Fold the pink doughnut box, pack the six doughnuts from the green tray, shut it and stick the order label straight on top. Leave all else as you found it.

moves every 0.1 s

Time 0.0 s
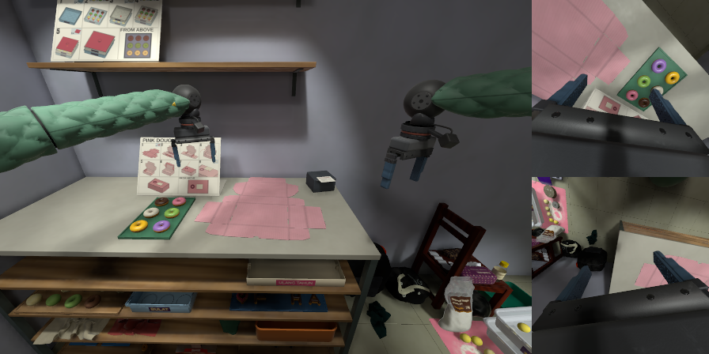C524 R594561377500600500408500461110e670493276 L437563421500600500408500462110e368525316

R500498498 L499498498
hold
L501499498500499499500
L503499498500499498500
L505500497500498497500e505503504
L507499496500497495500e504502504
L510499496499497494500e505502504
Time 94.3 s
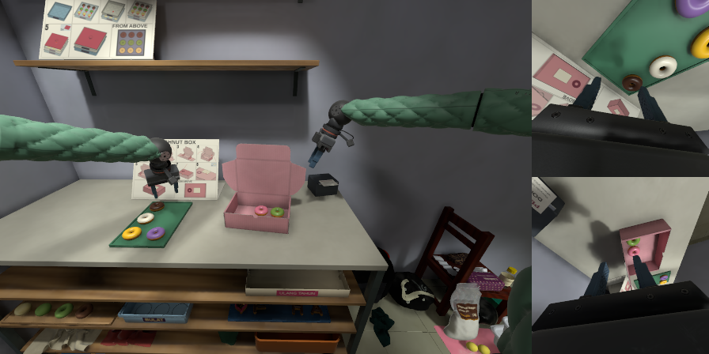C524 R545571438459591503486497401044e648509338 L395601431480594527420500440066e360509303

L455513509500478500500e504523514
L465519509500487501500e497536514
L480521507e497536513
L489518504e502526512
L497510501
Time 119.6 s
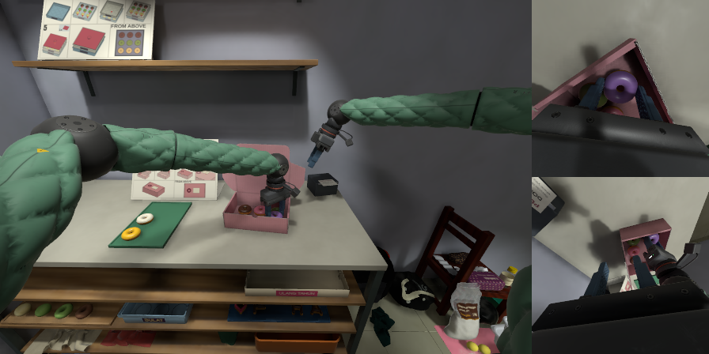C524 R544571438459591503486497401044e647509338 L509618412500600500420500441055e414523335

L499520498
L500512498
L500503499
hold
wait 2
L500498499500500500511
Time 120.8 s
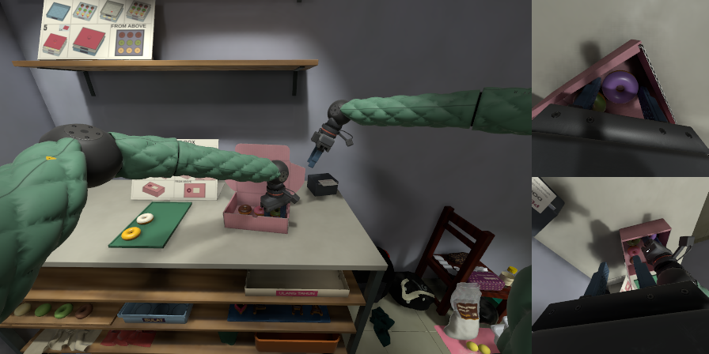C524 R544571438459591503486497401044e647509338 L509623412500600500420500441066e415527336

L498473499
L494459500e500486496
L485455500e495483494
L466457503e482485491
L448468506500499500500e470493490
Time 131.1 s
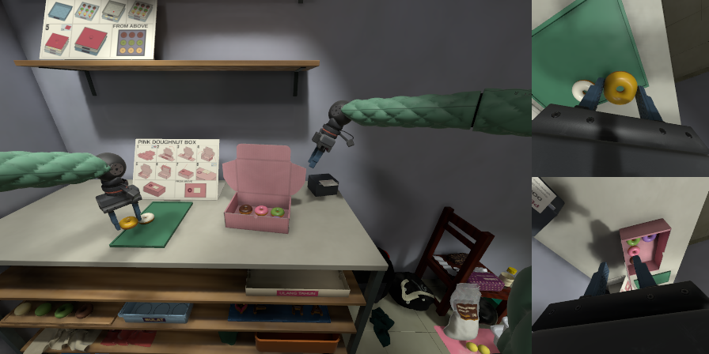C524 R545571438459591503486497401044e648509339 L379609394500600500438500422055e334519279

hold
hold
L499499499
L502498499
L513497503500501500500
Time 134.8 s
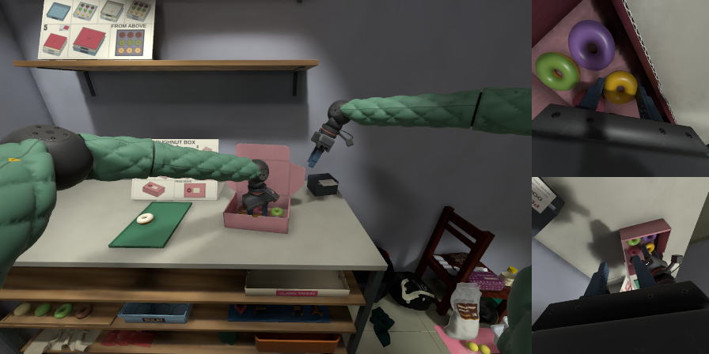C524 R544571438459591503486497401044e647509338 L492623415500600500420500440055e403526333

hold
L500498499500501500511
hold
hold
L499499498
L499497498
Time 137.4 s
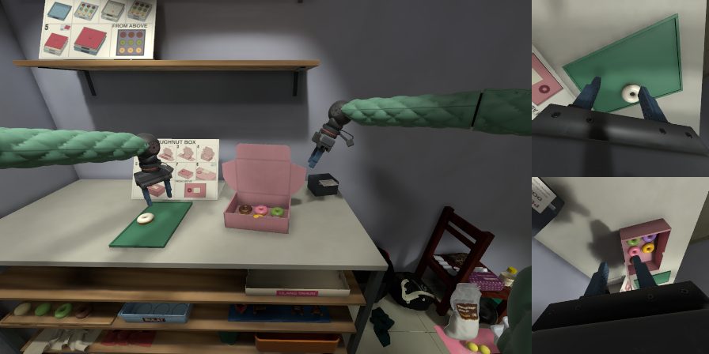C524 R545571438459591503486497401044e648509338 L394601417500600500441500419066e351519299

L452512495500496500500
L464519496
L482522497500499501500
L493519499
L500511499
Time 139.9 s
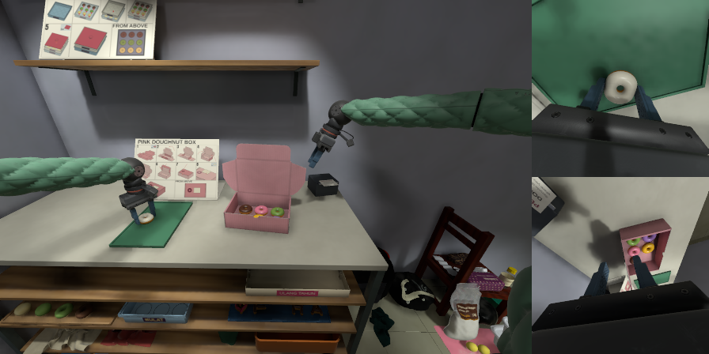C524 R545571438459591503486497401044e648509338 L379622416500600500445500417053e346530298

hold
hold
L500496499
L500491499
L500483499500500500503
L499476498
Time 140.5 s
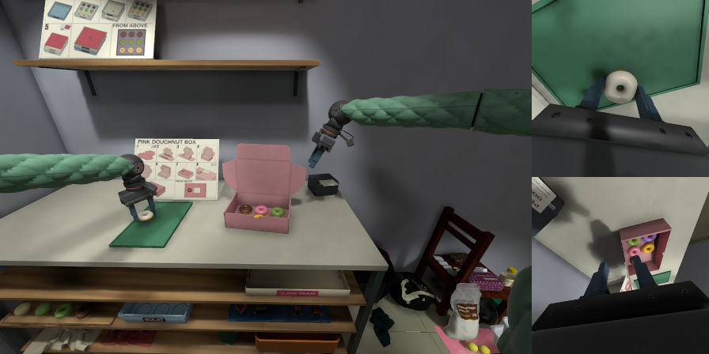C524 R545571438459591503486497401044e648509338 L379617416500600500445500417056e346528297

L499471498
L499470498500500500497e506493504
L500475499e507493505
hold
L500496499
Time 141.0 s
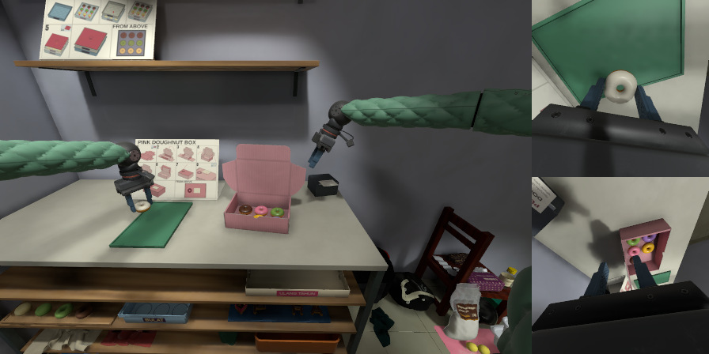C524 R545571438459591503486497401044e648509338 L379607416500600500445500417053e346523296

hold
hold
hold
hold
L513497499500502500503
L527496501500505500500
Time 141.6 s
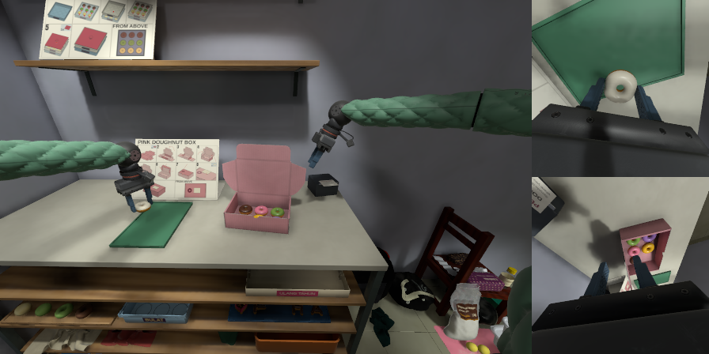C524 R545571438459591503486497401044e649509338 L380607416500600500444500417053e346523296

L541495502500506500500e519502520
L548494502500506500500e523499522
L556493502500506499497e526498524
L560492503500506499500e529499526
L564492503500507500500e532500528
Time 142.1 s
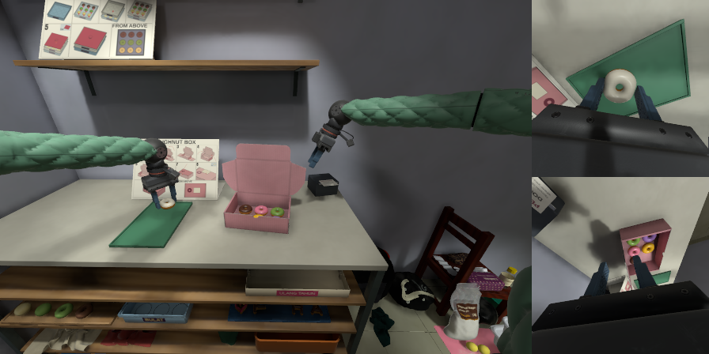C524 R545571438459591503486497401044e648509338 L406605418500600500435500424053e356519304

L564493503500507500500e534502528
L563492503500506500500e535503528
L563493503500506500500e537504528
L562493502501506499500e537503527
L563494500501506499500e539503526
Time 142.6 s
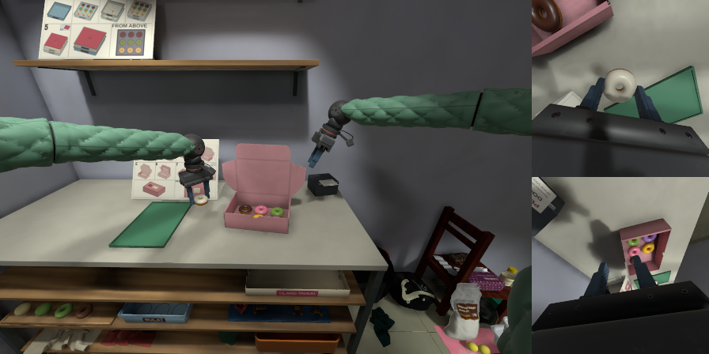C524 R545571438459591503486497401044e648509338 L438602420500600500427500432053e371517315

L564494498500506500500e541503525
L563498496500506500500e541506525
L559508494500506500500e538511523
L552519493500505499500e534517522
L536532494500503499500e526525520
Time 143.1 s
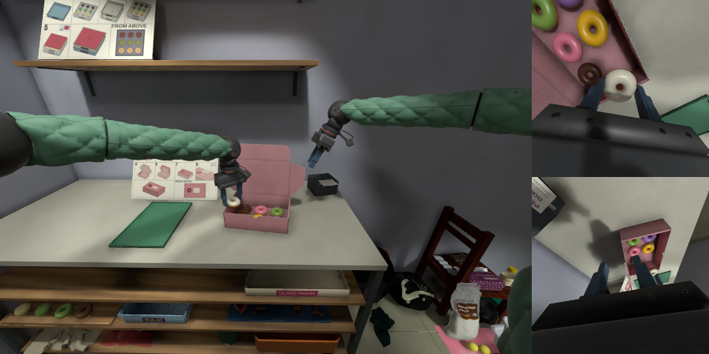C524 R544571438459591503486497401044e647509338 L469605418500600500420500440053e388518325

L518538496e517527516
L506538497
L502529498
L500519498
L500511498
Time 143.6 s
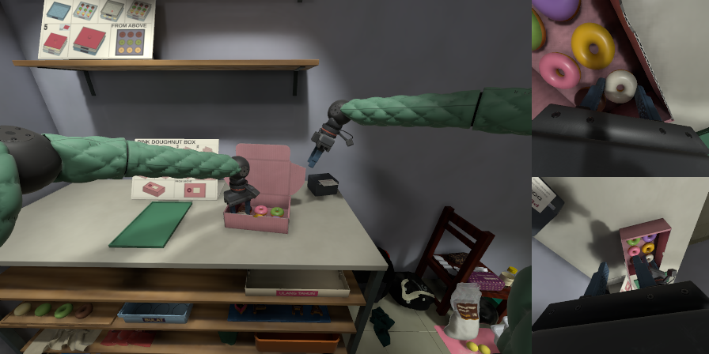C524 R544571438459591503486497401044e647509338 L475622417500600500420500440053e392526329

hold
hold
L499498499
hold
L499499499
L499499499500500500513
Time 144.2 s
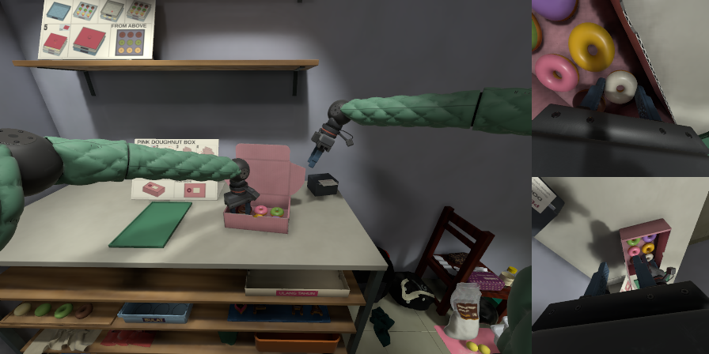C524 R544571438459591503486497401044e647509338 L475623417500600500420500440053e391527329

hold
hold
hold
L500496499
L500490499
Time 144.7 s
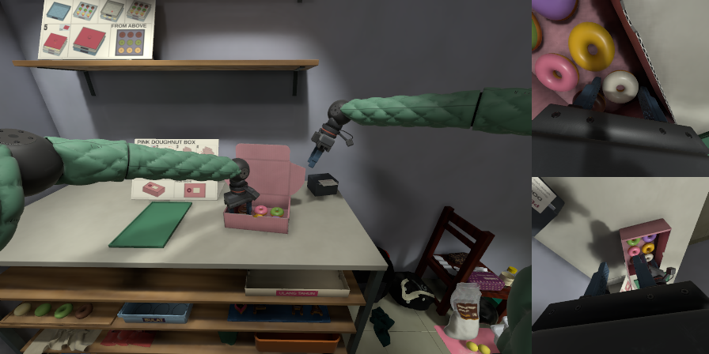C524 R544571438459591503486497401044e647509338 L475623417500600500420500440066e391527329

L500483499e507497502
L499477498
L498472498
L495468500
L491466501501504500500e500493498
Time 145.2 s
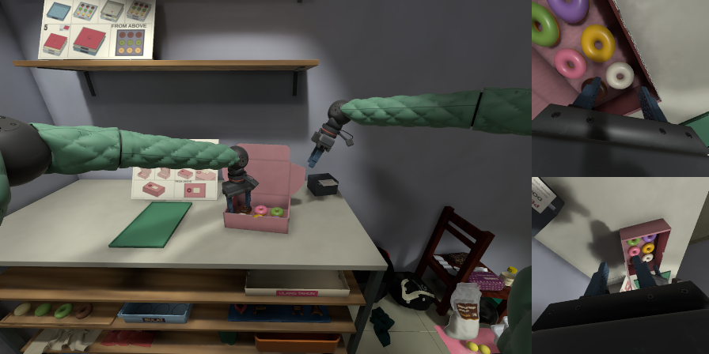C524 R544571438459591503486497401044e647509338 L474610418500600500420500441066e390521327

L486466502503513499500e493494495
L481468503505523497500e484500493
L476473505506530496500e478508492
L472476506506534496500e475512491
L470480506506535496500e475517492
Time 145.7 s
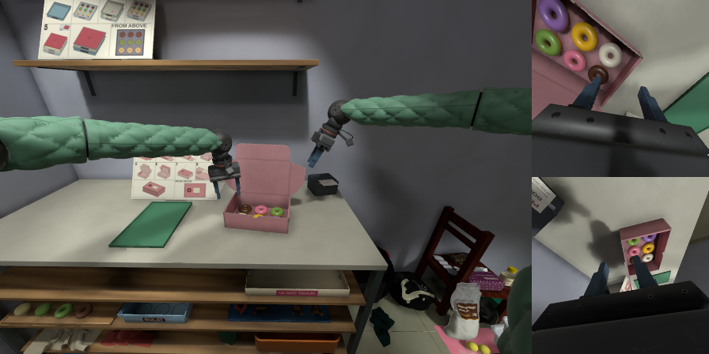C524 R544571438459591503486497401044e647509338 L462596421508599507402509484066e379519321

L470483507507535495500e475521493
L470483510507535495500e479523495
L471481513507536495500e484524497
L475480516507536496500e492523501
L481479519507535496500e501523507
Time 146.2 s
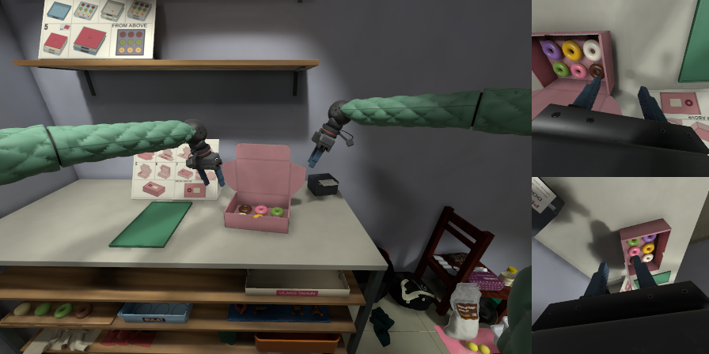C524 R545571438459591503486497401044e648509338 L449587428522597510412515546066e367527316

L487478523507535496500e511522513
L491478525507536495500e519522518
L497479527507536495500e528520521
L501478528508536495500e537516526
L504480525508535496500
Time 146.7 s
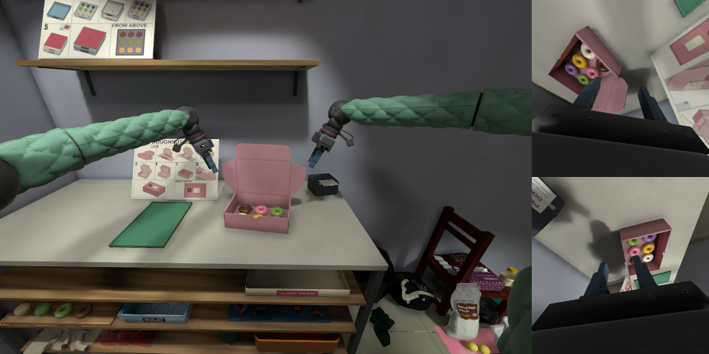C524 R545571438459591503486497401044e648509338 L446577442535594503459512590066e375535322

L504481522508535496500
L503485518507535496500
L503488515507533496500
L502491510505525497500e547504519
L501493505504515498500
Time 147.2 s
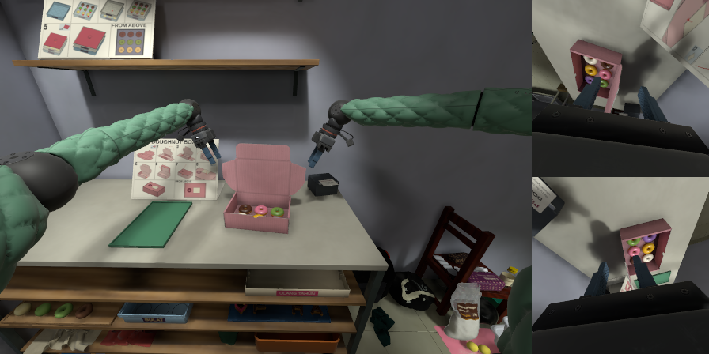C524 R545571438459591503486497401044e648509338 L448571450540591492512503599066e392538331

L500495501
L499498499501502500500
hold
hold
hold
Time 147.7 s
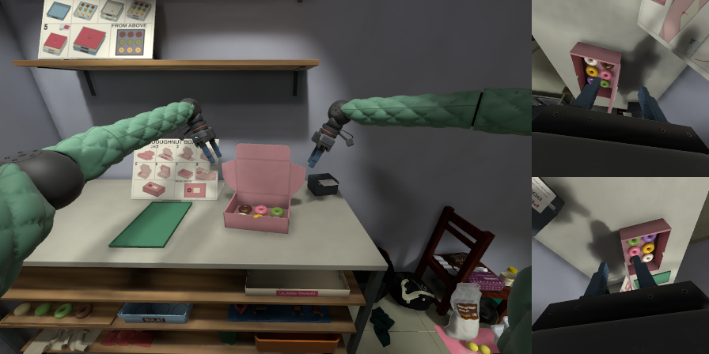C524 R545571438459591503486497401044e648509338 L448571451540591492515502599066e395537332

hold
L500498497
L500498497
hold
L500498498
hold
R500498498500500500486 L500499498500500500464
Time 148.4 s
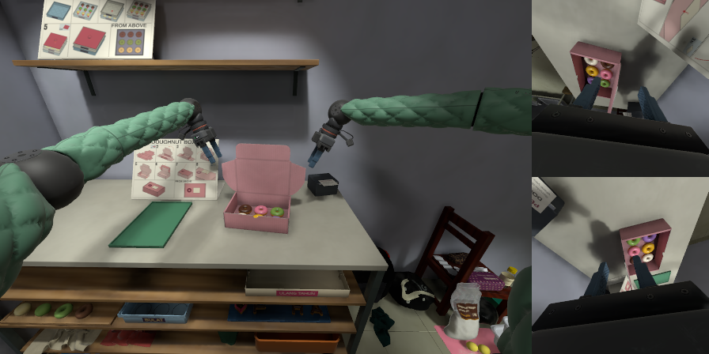C524 R545571438459591503486497401044e648509338 L448570451540591492515502599066e395537332

R498501496501501500500 L501502497
R496506492502503500500 L503507495501499500500
R493512492502503499500 L505513494
R491517495 L507518495
R490520499 L508521496
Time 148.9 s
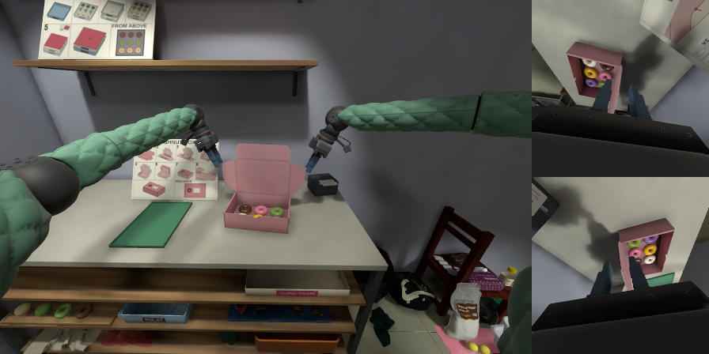C524 R542577436460591506483499401030e648509338 L451577450540591493514501599030e392540332

R491521501 L509522497
R492517500 L508517497
R493513499 L506512497e514509507
R496506498 L503506497
R498501498 L501501497
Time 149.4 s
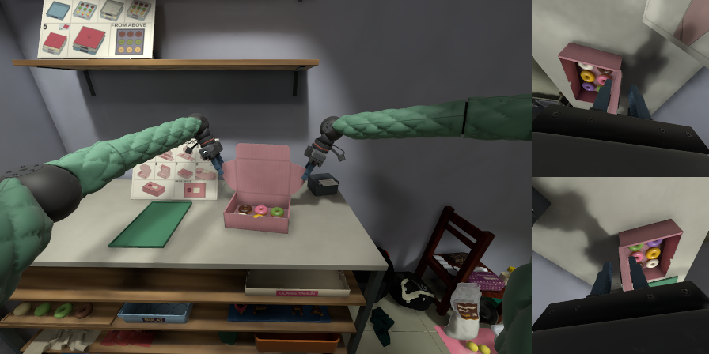C524 R539584436460591506483499401030e645510341 L454584449540591493514501599030e391544332

hold
L500499498
hold
hold
R500498498500500500470 L499498498500500500470
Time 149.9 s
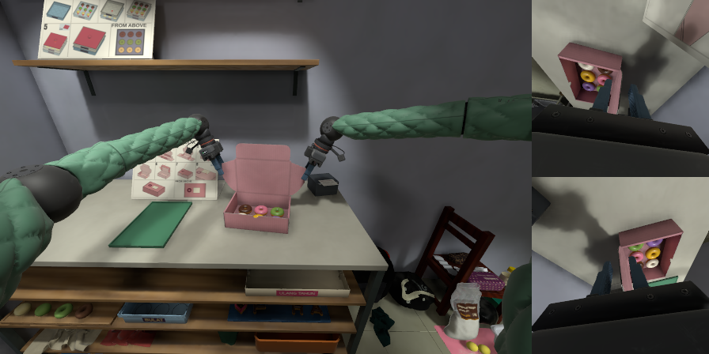C524 R538585437460591506483499401030e645510341 L454585449540591493514501599030e391545332

hold
hold
hold
hold
hold
R499498497500504500500 L500498496500496500500
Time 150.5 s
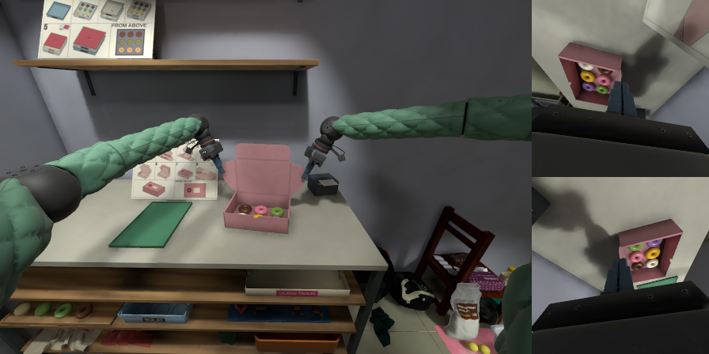C524 R539585436460591506483499401001e646510341 L454585449540591493514501599001e391545332

R497498491501515500500 L499498491501485500500
R495498486502525500500 L500498485501474500500e471500487
R493498483502531500500 L500498481501469500500e467495483
R492499483501532500500 L503499482501468500500e472494483
R490499485501532500500 L505499484501468500500e480490487
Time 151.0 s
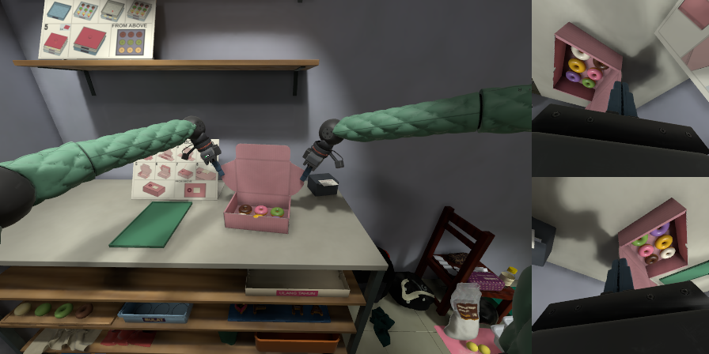C524 R536584431466591523445500417001e646501335 L454585443539591512472499596001e374542323

R489499486502531500500 L506499484501469499500e485486489
R488499488502531500500 L508499485501469499500
R487499488501531500500 L509499485501469499500
R486499490501531500500e456466511 L510499487501469499500
R485500491501531500500e469489519 L511499487501469499500
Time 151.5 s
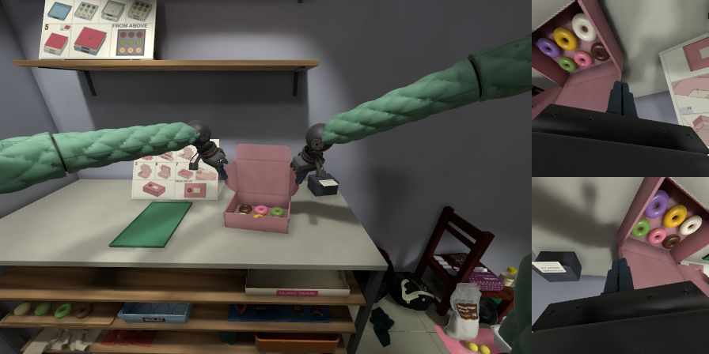C524 R531585426483590540409501458001e630478333 L459585436528590533425498567001e367531317

R484500493501531500500e474502525 L513499489500469499500
R485500495501531501500e474506528 L514499491500469499500
R484500497501531501500e473510531 L514499493501469498500
R484501497503528501500e480518532 L512500492503472498500
R489504493509516500500e490520524 L506503490508483497500
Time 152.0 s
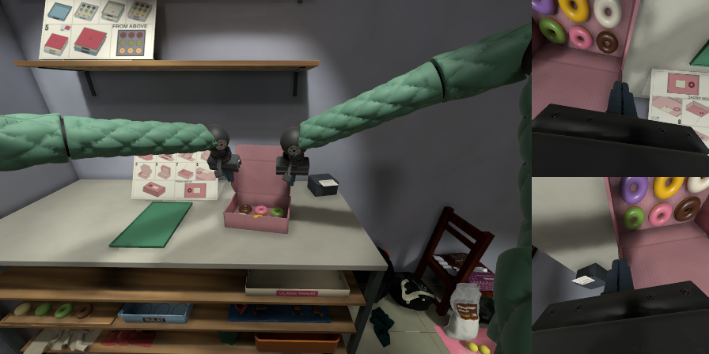C524 R523585424506589546401500512001e620481343 L466586432508589546402500518001e374517317

R495508488514505498500e494512514 L500507488514495497500
R497511485517500497500 L497510485518500497500
R497512485518499497500 L496511485519500498500
R498514486519499497500e491516519 L497513487519500498500
R499515488519500497500e493526525 L498514488519500497500
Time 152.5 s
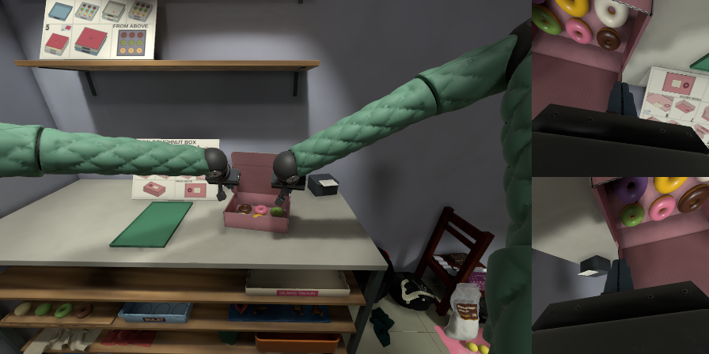C524 R522591418511571570401499516001e618484348 L465591427509571570401500513001e365518312

R499515490519500497500e487524526 L499515490519500497500
R499514491516500497500 L499513491517500498500
R498508493510500498500 L499507494510500499500
hold
hold
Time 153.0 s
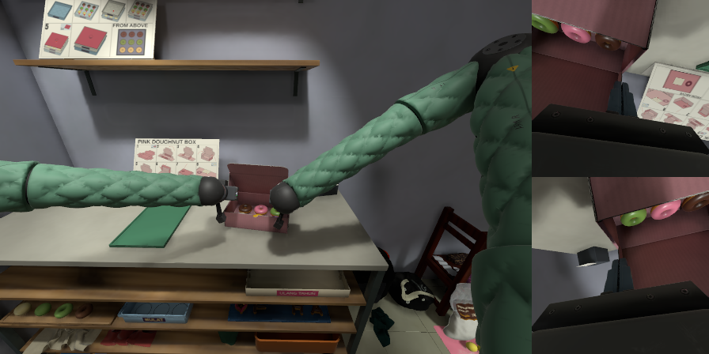C524 R521596415514552584401499516001e614490355 L465597423512553584401501513001e358531309

L501498498
L500499498500500500539
L498499499
L497498499500501500500
L497496498e503495501
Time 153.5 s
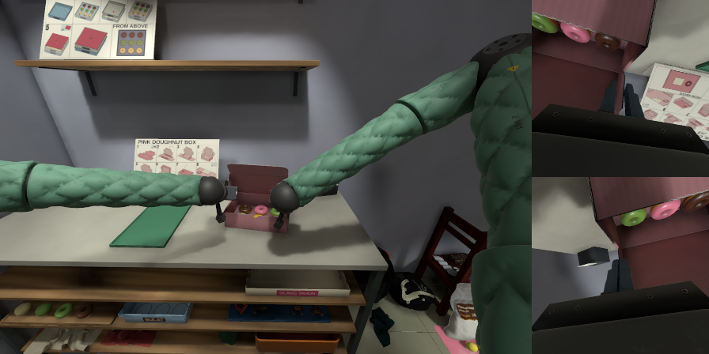C524 R521596415514553584401499516001e613490355 L465596423512553584401501514027e357531309

L498495494e503496501
L499491488e499497498
L496487485499503503500
L491483490496513511500
L487480496493522519500
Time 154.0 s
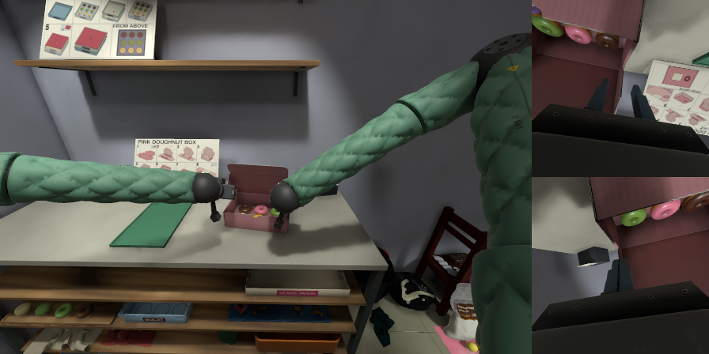C524 R521596415514553584401499516001e614490355 L463592419515556582402495521040e356523305

L484477498492525522500e518429483
L482475499493525521500e525428483
L484474501493522519500e529439487
L487474505494520517500e527456493
L491476507494518516500e514485501
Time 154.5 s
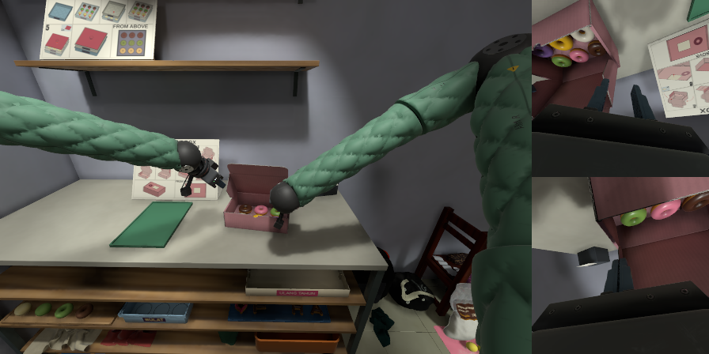C524 R521596415513553584401499516001e613490356 L456581420523572566426469559040e366490297

L494475511494519517500e498516510
L499477514494521518500e492539521
L504476517493523519500e503536527
L510475519493525521500e523520531
L519474518492527523500e539508534
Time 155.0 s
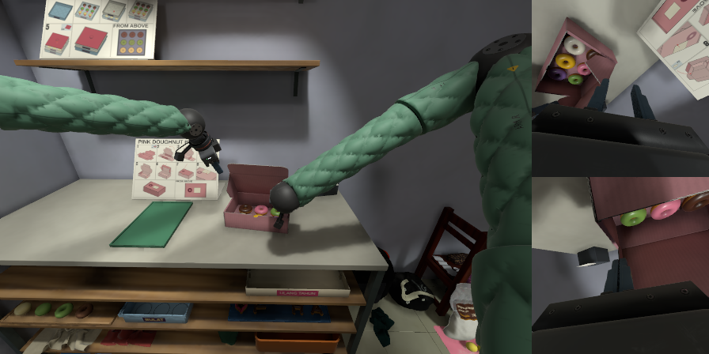C524 R521596415514553584401499517001e614490355 L456569429519585549465459585040e369498303

L529480511492529524500e548503535
L535487503493526522500e550500531
L538493496495519516500e545499525
L536496493498511509500e536500519
L533498491499505504500
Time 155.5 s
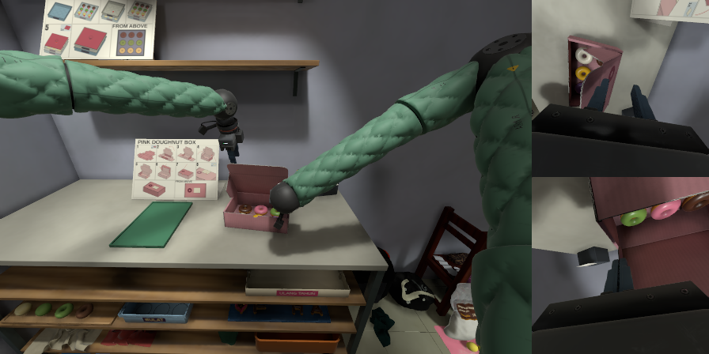C524 R521596415513552584401499516001e613490355 L473563431506594534513466593040e388496315

L526499492
L520499494
L514500494
L506501492498500501500
L500503489496500501500
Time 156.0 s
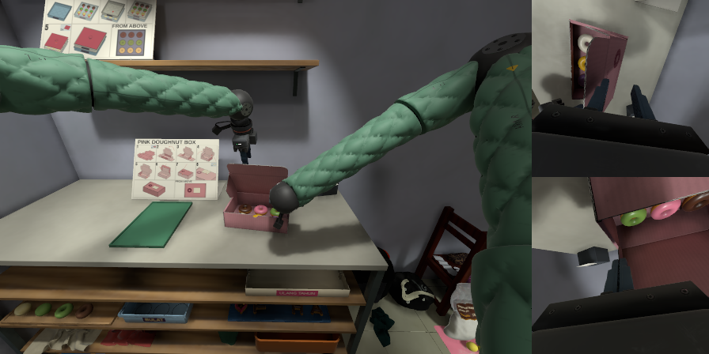C524 R521596415514553584401499516001e613490355 L482564428505595532515467593040e394495317

L498508488496500500500e503508506
L498513488496500500500
L498516489495500501500
R500499499 L498518490495500501500
L498520493495500501500
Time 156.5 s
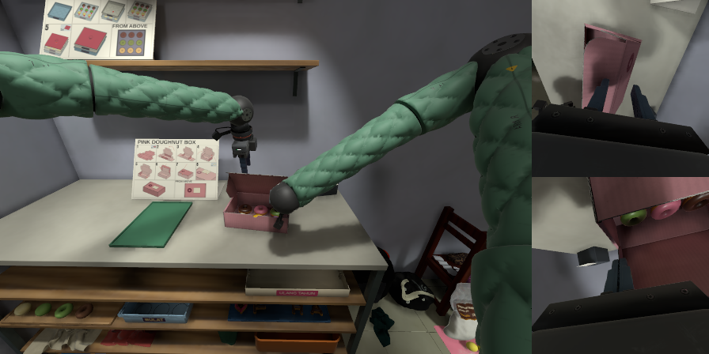C524 R521596415513552584401499516001e613490356 L482570423504597524515476596040e393497318

L499519496495500500500e506516511
L499517500495500501500
L500516502495500501500
L500519505495500501500
L500521507494500501500
